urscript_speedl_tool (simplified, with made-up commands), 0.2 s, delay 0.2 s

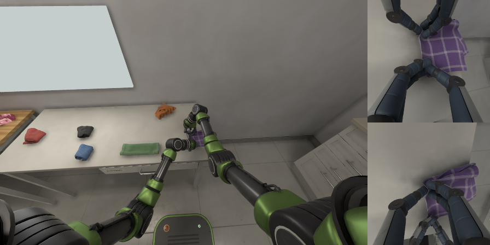R 56 772 566, 12 99 1, 99 -12 7, 0, tips 0 -10 146, 12 4 147, -12 5 147. L 63 770 478, 21 81 55, 98 -15 -14, 0, tips 0 2 144, 12 -2 146, -12 -9 146. Base. Head -3 49. Camera 1600, 0 75 66, 100 0 0

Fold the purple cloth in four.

right: speedl(in_tool([0.003, -0.063, -0.009, -0.12, 0.01, 0.00]), a=5)
right: rq_move(255)
right: set_thumb([0.000, 0.000, 0.000])
right: set_index([0.000, 0.000, 0.000])
right: set_middle([0.000, 0.000, 0.000])
left: speedl(in_tool([-0.008, -0.061, -0.013, -0.07, 0.01, -0.04]), a=5)
left: rq_move(255)
left: set_thumb([0.000, 0.000, 0.000])
left: set_index([0.000, 0.000, 0.000])
left: set_middle([0.000, 0.000, 0.000])
set_base([0.000, 0.000, 0.00])
set_head([0.00, 0.00])
